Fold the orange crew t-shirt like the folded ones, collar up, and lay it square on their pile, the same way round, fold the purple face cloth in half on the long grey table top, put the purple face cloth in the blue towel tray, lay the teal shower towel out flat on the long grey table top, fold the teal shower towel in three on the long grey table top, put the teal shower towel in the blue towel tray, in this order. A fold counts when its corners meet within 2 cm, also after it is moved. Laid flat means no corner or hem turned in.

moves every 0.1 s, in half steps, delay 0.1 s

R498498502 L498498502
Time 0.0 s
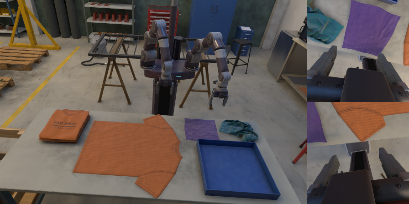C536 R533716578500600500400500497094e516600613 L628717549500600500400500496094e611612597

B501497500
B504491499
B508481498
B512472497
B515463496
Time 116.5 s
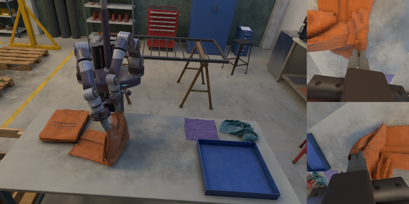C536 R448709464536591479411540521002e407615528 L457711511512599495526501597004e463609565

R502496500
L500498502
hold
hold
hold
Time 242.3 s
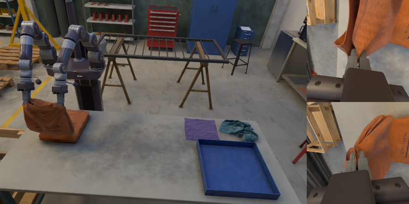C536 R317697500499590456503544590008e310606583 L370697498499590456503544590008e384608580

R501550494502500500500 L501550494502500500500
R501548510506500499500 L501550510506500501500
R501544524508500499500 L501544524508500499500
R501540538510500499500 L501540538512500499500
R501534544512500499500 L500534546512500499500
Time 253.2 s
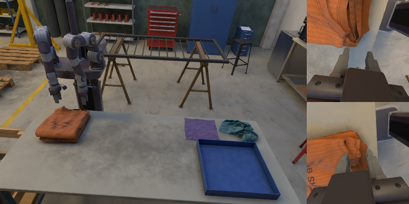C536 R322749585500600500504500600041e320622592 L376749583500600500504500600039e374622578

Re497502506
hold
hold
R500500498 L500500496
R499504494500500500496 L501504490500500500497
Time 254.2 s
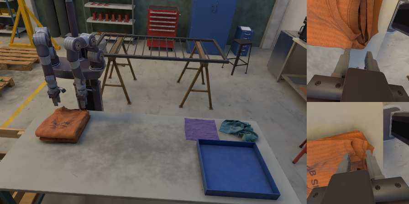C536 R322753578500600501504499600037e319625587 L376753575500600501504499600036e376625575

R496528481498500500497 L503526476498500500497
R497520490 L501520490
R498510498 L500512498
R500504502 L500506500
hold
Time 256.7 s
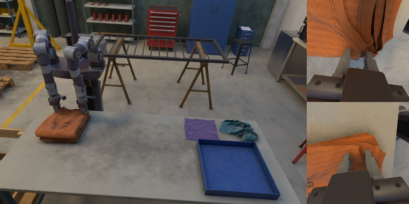C536 R322766574500600500504500600034e320638580 L377765570500600500504500600033e376638568

hold
hold
R500498504500500500490 L500498504500500500490
R499500508500500500490e503500492 L501498506500500500490e500500502
R501500510500500500496 L501498510500500500496e498500502
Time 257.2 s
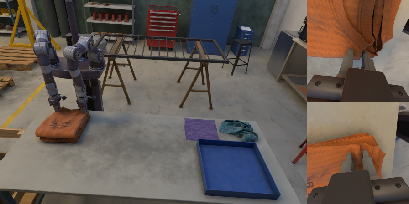C536 R322766575500600500504500600024e320638580 L377764570500600500504500600023e376638568

R501498510500500500490 L501500510500500500490
R501498510 L501500510
R499498510500500500493 L499498510500500500493
R499498510500500500493 L499498510500500500493
R501500510500500500495 L501498510500500500495
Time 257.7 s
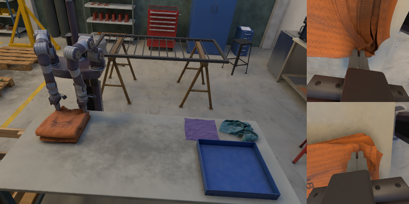C536 R322765577500600500504500600004e321638580 L377765573500600500504500600003e375638568

R501500508 L501498508
hold
R500498502
hold
hold
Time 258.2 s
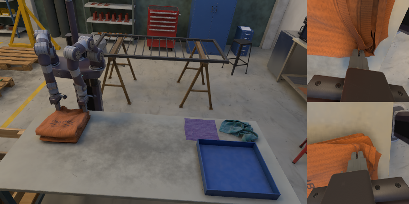C536 R322766578500600501504499600002e321638580 L377764573500600500504500600002e375638568

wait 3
R500496502 L500496502
R500490504 L500490504
R500484504 L499484506
R499480506 L501482506
R500482504 L501484506
R501488504 L500488504
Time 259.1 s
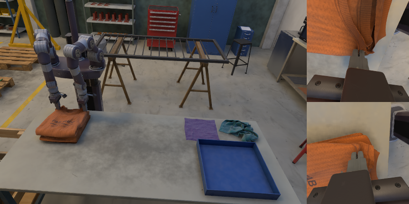C536 R322762578500600500504500600002e321634582 L377761574500600500504500600002e376634570

L500494502
hold
hold
L500498502
hold
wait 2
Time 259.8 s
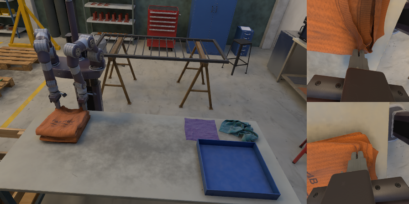C536 R322761579500600501504499600002e321634582 L377760574500600500504500600002e376634570

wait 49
R500496504 L499498506
R499496510 L501496510
R498496518 L502496516
R499498522 L503498523
R499504522 L503506525
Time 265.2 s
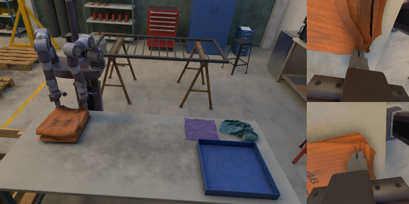C536 R322761581500600500504500600002e321633583 L377760576500600500504500600002e375633571

R500510518 L501512522
R499510512 L500512514
R499506506 L499508508
L499504506
R500500504
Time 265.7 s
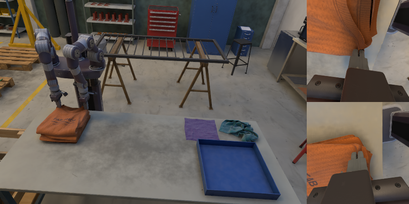C536 R322763584500600501504499600002e322635583 L378763580500600500504500600002e374637571

hold
hold
hold
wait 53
R500500502498500500510 L500500502500500500510
R499502506498500500522 L501502504500500500522
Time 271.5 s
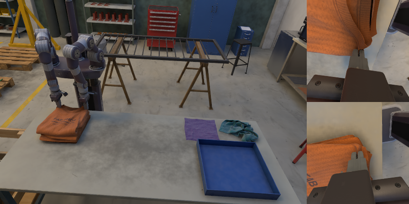C536 R322763584500600500504500600004e322636583 L378763580500600500504500600002e374637570

R500504514 L502504514
R501504526500500500506 L501504524500500500506
R502500536 L502500536
R501492538 L501490542
R501474526 L501474528
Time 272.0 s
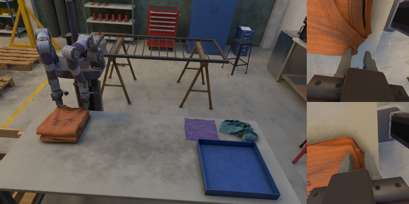C536 R322764590500600500504500600030e325636585 L378763586500600500504500600030e371638572

R501456506 L501460508
R499452490 L499454492
R499456478 L498456482
R498462468 L499462472
R499466462 L498468464
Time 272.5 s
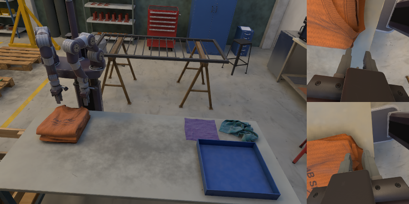C536 R322754589500600500504500600030e322626589 L378754586500600500504500600030e373628576

R499470460 L499472462
R499472460 L499472462
R498476464 L498476466
R498478469 L498480469
R499484478 L499484478
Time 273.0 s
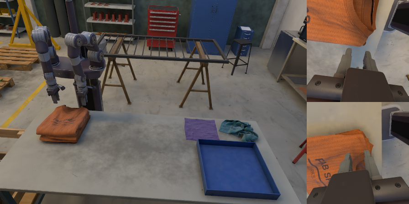C536 R321746578500600500504500600030e318620589 L378746576500600501504499600030e378619577

R500490486 L499490490
L499494496
L500498500
hold
hold
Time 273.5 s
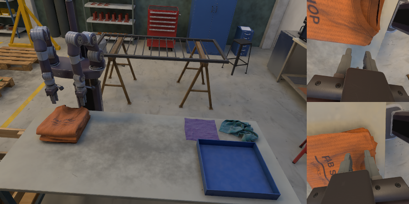C536 R321744575500600500504500600030e317618589 L377744572500600500504500600030e379617578

R500498496 L499498496
R502498486 L496498487
R503498472 L491500475
R505498458 L487500462
R504498448 L484498450
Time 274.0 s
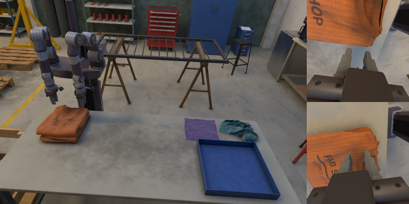C536 R322744571500600500504500600030e317619587 L376744569500600500504500600030e379618577

R505498442 L483498443
R507498440 L483500440
R507498440 L483498441
R507498440 L485498442498500500500
R507498440 L485498442
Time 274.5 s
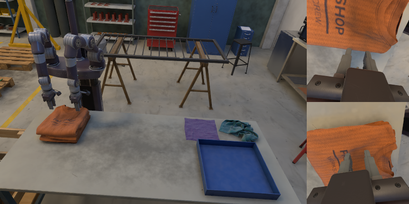C536 R323744554500600500504500600030e316623580 L371744552500600501504499600030e377620571

R507498440 L485498440
R505498442 L485500440
R505500442 L487502440
R505502444 L489504440
R505508444 L491508440
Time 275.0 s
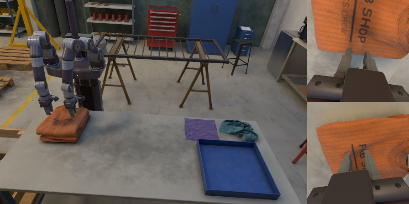C536 R325744539500600500504500600030e316627575 L368744537500600501504499600030e377625567

R505514446 L491514442
R504522450 L490522446
R504530454 L492530451
R502540466 L496542463
R500552480 L498552480
